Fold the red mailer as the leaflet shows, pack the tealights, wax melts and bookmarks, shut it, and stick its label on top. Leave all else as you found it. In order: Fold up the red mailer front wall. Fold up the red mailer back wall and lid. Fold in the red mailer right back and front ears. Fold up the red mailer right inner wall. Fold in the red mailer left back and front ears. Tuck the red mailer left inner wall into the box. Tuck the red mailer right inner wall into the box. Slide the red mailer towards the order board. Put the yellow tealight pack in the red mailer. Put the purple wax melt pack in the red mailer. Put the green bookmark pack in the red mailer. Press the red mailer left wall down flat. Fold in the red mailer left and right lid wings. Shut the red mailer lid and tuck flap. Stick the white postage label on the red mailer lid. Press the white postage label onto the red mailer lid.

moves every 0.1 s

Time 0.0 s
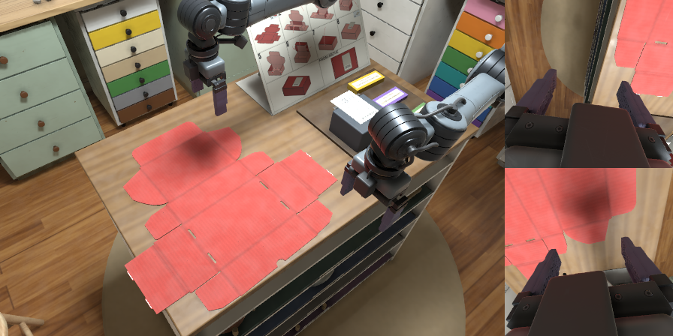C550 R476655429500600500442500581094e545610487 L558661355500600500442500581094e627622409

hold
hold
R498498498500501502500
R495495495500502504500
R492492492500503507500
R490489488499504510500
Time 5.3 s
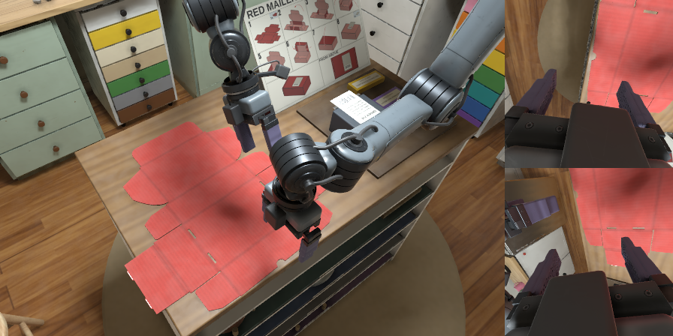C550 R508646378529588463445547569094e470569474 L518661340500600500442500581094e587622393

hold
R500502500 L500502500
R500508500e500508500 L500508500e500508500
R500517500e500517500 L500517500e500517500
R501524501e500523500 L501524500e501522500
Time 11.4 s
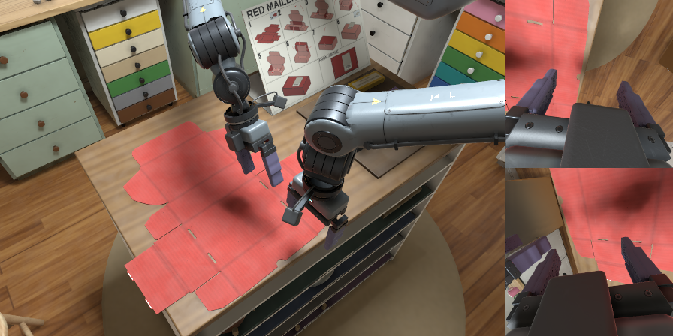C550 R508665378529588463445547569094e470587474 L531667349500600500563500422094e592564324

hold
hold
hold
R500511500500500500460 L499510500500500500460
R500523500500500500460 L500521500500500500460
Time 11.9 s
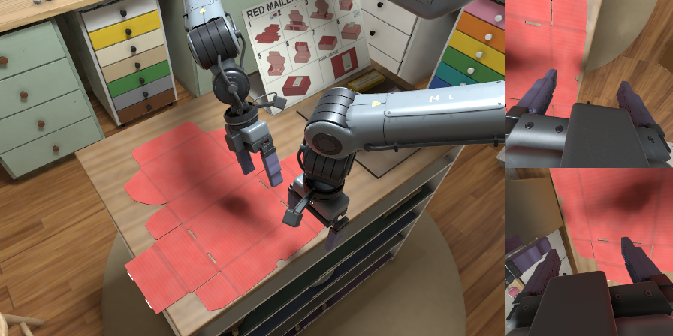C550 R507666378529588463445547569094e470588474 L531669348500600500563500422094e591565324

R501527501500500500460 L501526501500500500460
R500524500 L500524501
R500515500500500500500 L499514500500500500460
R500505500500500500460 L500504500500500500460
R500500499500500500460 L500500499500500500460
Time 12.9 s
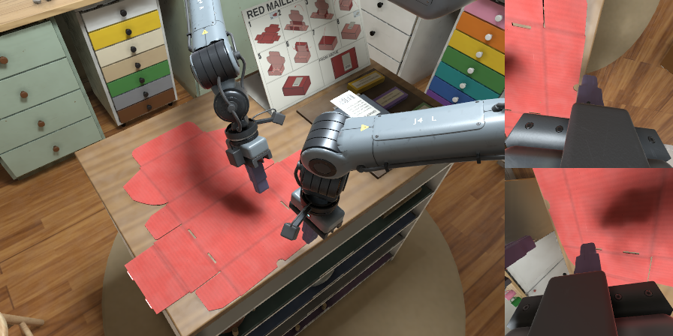C550 R508676378530588464445547569000e472594473 L531678349500600500563500422000e589570325

R501514500 L500514500
R501529500 L500528500
R501536501e509514494 L501533500e492516505
R499534499 L500531499e493514505
R499528499 L499524499
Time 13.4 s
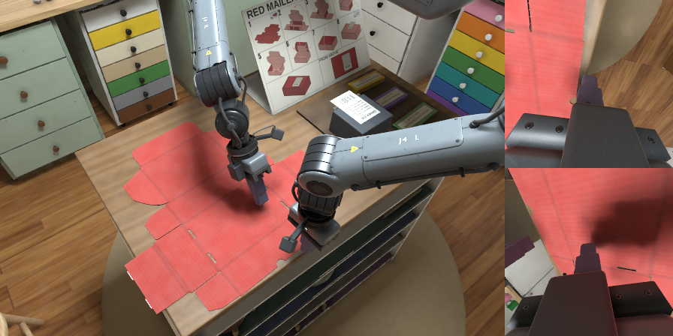C550 R508690378530588464445547569000e476599471 L531691348500600500563500422000e586577327

R500522501 L500516501
R500511500 L497508505
R500508500 L494502507
L495501507
L497500504
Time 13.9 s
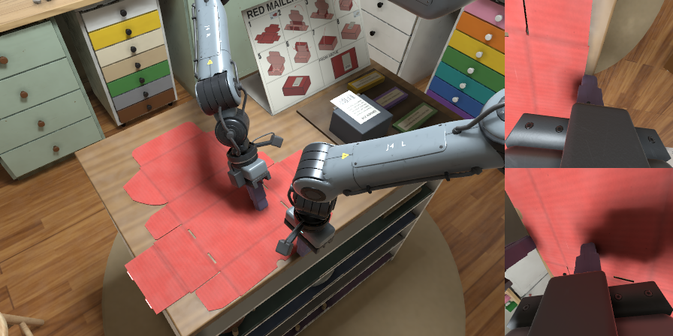C550 R508694378530588463445547569000e478601471 L530696350501600499563499422000e584580329

L497497504
L497493504501500501500
L496488505503500503500
L495484507505500504500
L494483508505500504500
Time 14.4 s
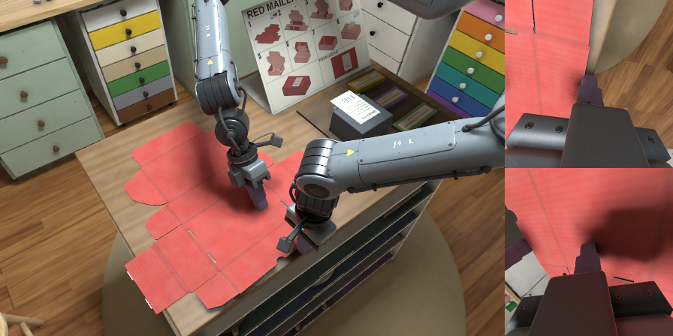C550 R508694378530588464445547569000e478601471 L530692350499600502563502422000e586578328

L493483510505500504500
L491483512505500504500
L489484514505500504500
L488486515505500504500
L487488516505501504500
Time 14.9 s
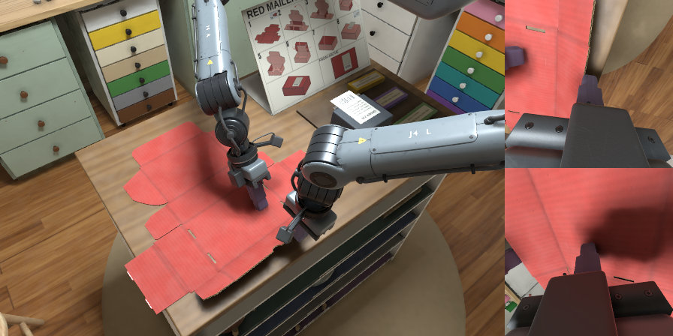C550 R508694378530588464445547569000e478601471 L527683354494600508563510423000e589574326

L486491518505501504500
L488494516506500505500
L496501507509500507500
R499505502 L507507494511500509500
R492495510498500499500 L512510487512500509500
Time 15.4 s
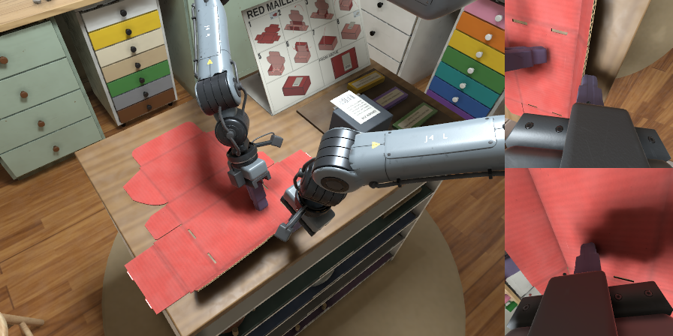C550 R508694378530588463445548568000e478602471 L525682356484597520561526425000e597576324

R482484522496500497500 L513510486512500509500e534504494
R473484533494500495500 L510511487511500510500
R469491538492500494500e483494552 L510514487510500509500
R468496541492500493500e488494552 L509519490510500508500
R469498538492500494500e492496546 L505520493510500508500
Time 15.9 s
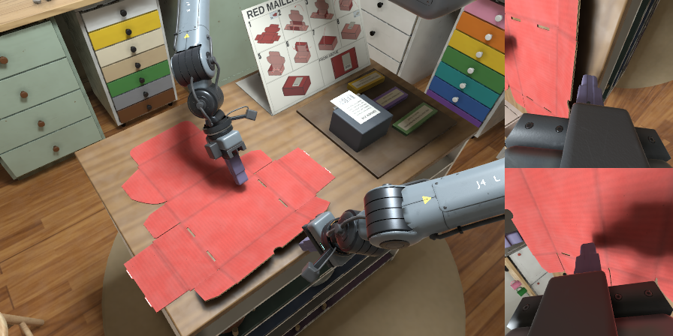C550 R494689395538580454450560562000e469599495 L530689350469587539555550433000e610580323

R481506524495500496500 L504513496506500505500
R494514508 L502504498
R500517498
R500516499
R500510501
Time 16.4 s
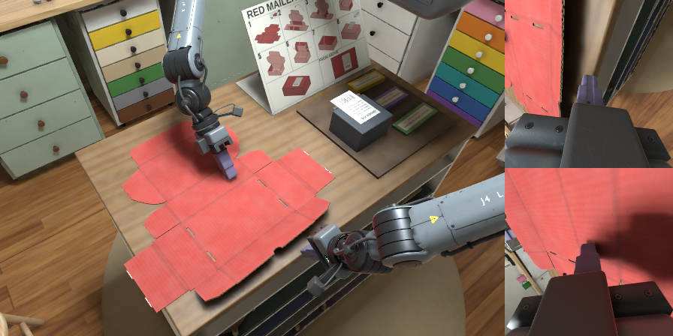C550 R489694401541576450452565559000e469601500 L531692348465583544552556436000e612583323

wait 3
L501500500
hold
L501500500
hold
L501500500
hold
L500500502
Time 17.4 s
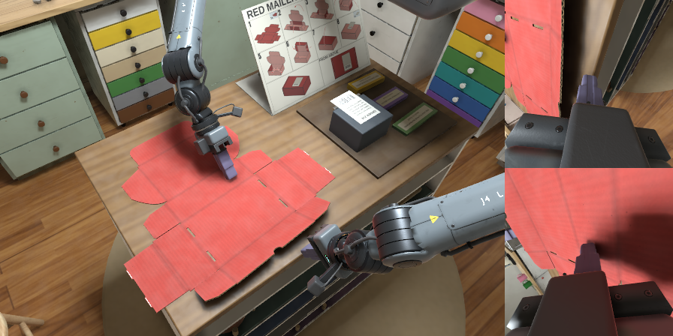C550 R489694401541576449452565559000e469601500 L532693349465583543552556436000e612583323

L494500509501499501500
L488499517502499502500
L487494518502499502500
L489489516502499502500
L490485513502500501500
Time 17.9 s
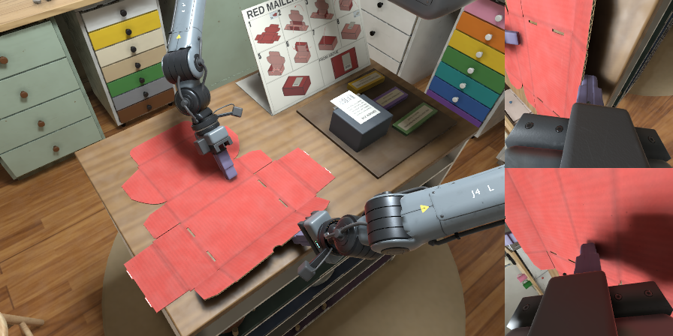C550 R489694401541576449452565559000e469601500 L526689356462580545552559438000e611584323

L490480513
L490471513500500500500
L490464512499500499500
L489462513498500499500
L486463516498500499500
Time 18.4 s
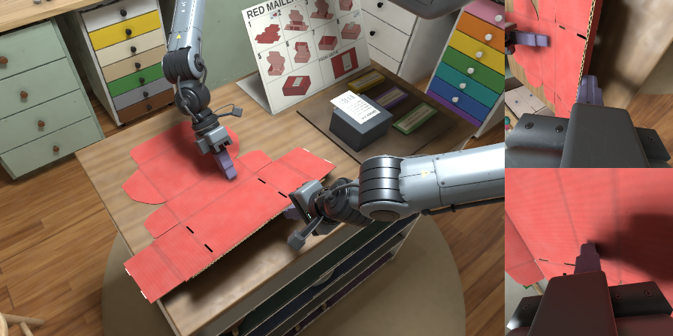C550 R489694401541576449452565559000e469601500 L521672363463582544552558437000e611578322

L484465519499500499500
L482467522499500499500
L481470523499500499500e479487501
L480472525499500499500
L478475527499501499500
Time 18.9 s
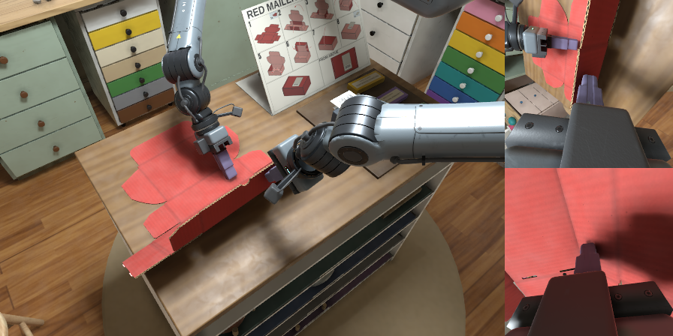C550 R489694401541576449452565559000e470601500 L510656375465584542554555436000e602571322

L477479529498501499500
L475483530498500499500
L475487531499500499500
L474492531499500498500e461495514
L474496532e461496516
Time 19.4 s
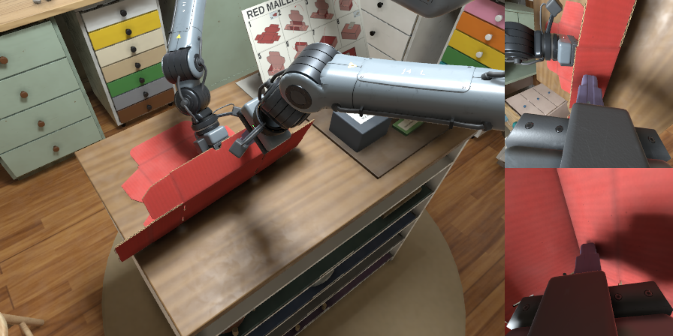C550 R489694401541576449452565559000e470601500 L497648392467586540555551434000e584568327

L474499532498500499500
L475503531498500499500
L474506532499500499500
L478508527499500499500
L499500502500500500500
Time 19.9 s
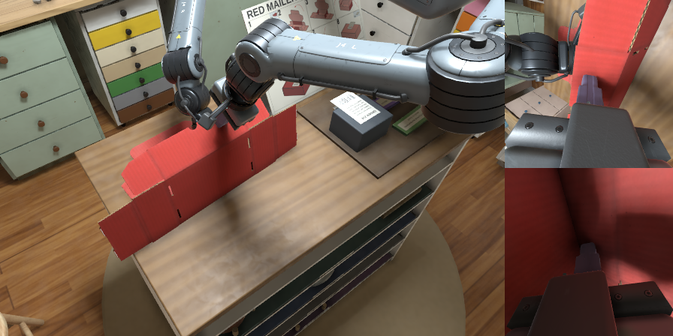C550 R489694401541576449452565559000e469601500 L484650407469587538556549433000e564569339

L521491475501500501500
L532492461501500501500
R501506501 L533497460502500501500e546495474
R501497501 L534503460502500501500e546497478
R502487499502500502500 L534508461502500502500e548501481
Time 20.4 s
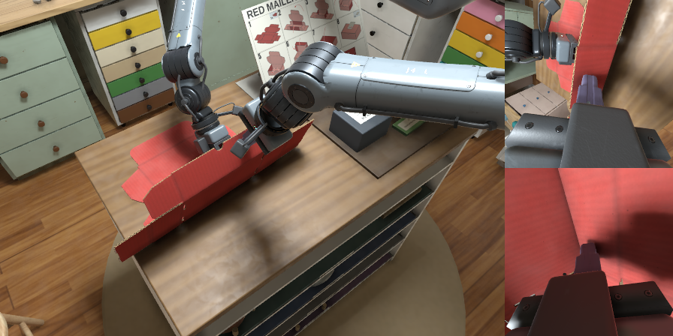C550 R489692401541577450452564560000e469601500 L501648387467585540555552434000e584567327

R506484492505500504500 L532513463
R511487487509500507500 L532516463502500501500
R513489483510499508500 L532514460
R514493482510499508500 L534514459501500501500
R514499483511499509500 L533515460501500501500
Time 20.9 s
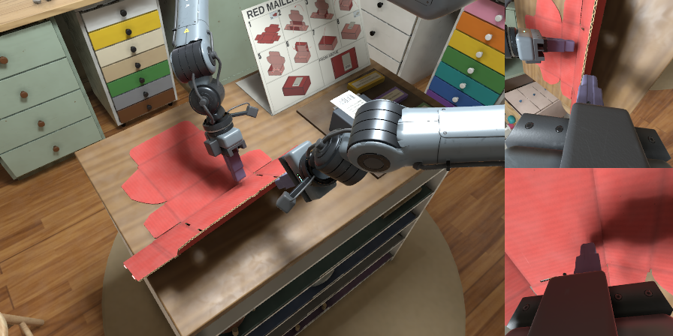C550 R495687394530588464444547568000e468596489 L518656366465583542553555436000e609570321

R513505484511500509500e509493458 L532520461501500501500e533501499
R511512485509500508500e513497461 L528530467501500501500
R510518489507500506500e515503466 L522539473501500501500
R507521494505500504500 L518546479
R503519497 L515550482501500500500
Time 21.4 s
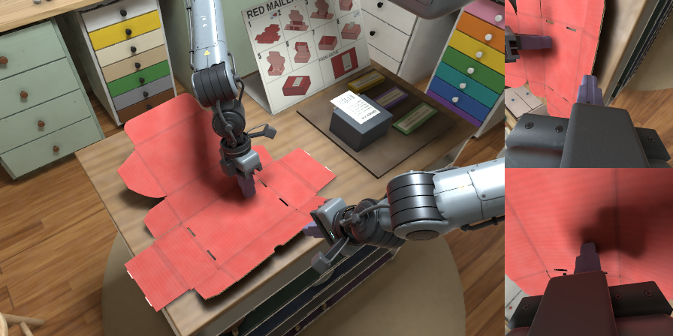C550 R500694387520595477439531573000e475596470 L531676350464582544553557437000e619574321

R501511499 L511552488
L507550493
L503531496
L501510498
hold
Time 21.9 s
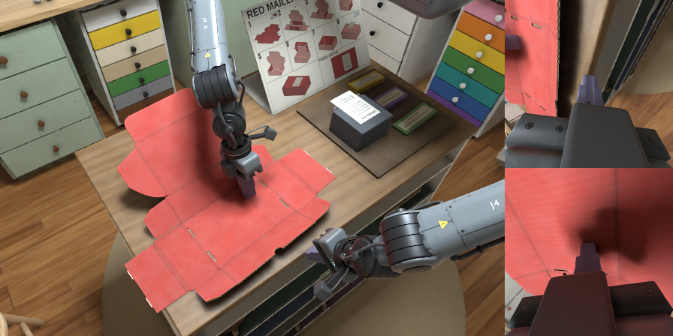C550 R500695387520595477439530573000e476597469 L534693347464582545552557437000e615583323

hold
L495500508500500501500
L489501515
L486501519
L486499517501500501500
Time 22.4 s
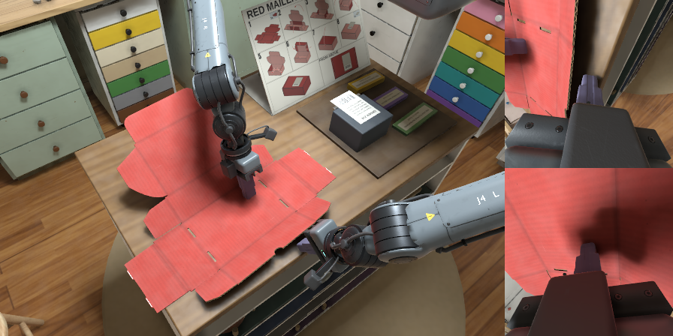C550 R500695387520595477439530573000e476597469 L529693353463581545552558437000e612585324

L489491514501500500500
L491484510499500499500e495491498
L487483506497500498500
L482486504497500498500
L478488503497500497500
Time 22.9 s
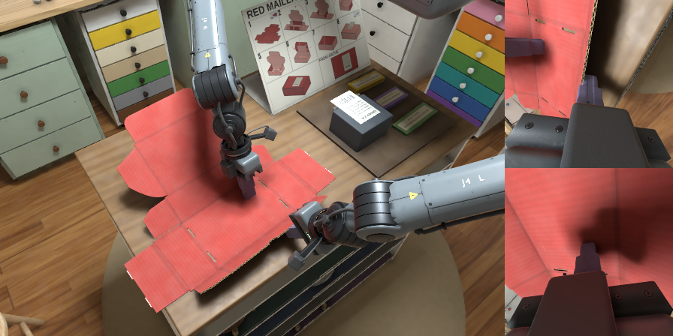C550 R500695387519595477439530573000e476597469 L522686358465584542553555436000e608582323

L478490503496500497500
L479490507494500496500
R502508501 L482492513493500495500
L482494517494500496500
L483498518496499497500
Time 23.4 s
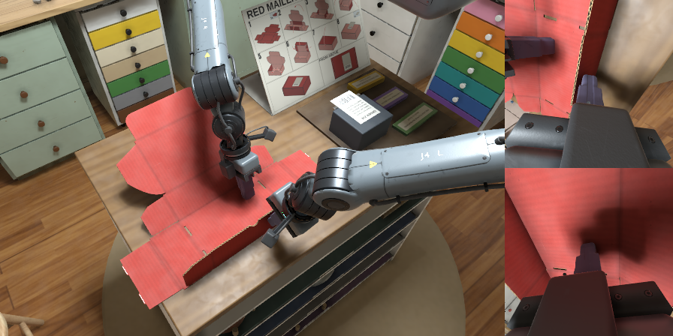C550 R500695387519595476439530574000e476597469 L513683363473591533558542430000e595580325

L483503518497499498500
L483507517498500499500
L485511516498500499500
L489512513498499499500
L498502502500499500500
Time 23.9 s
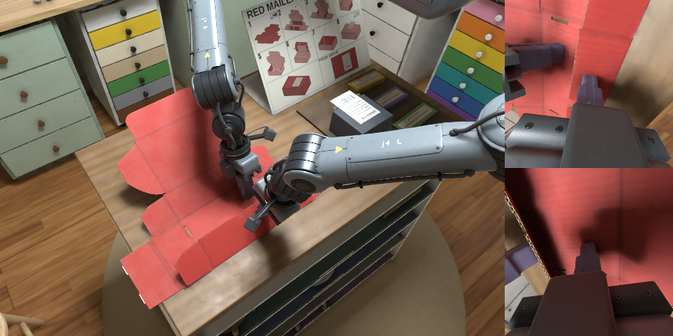C550 R500695387519595476439530574000e476596469 L507687370476593528559537429000e584583330

L506491492e512491493
L512489485502500502500e519490490
L515492482503500503500e524493490
L517497481504500504500
L517502481505500504500
